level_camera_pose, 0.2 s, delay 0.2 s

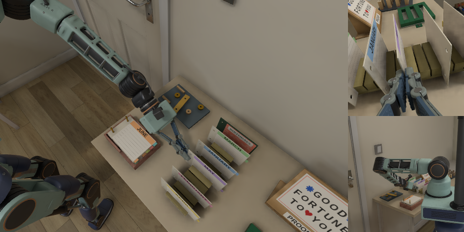R 50 609 223, 61 50 -61, -70 -3 -72, 2. Base. Camera 676, 1 86 52, 100 -2 0
R512652306561550439430497428002 B500500500

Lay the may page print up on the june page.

R512652306561550439430497428000
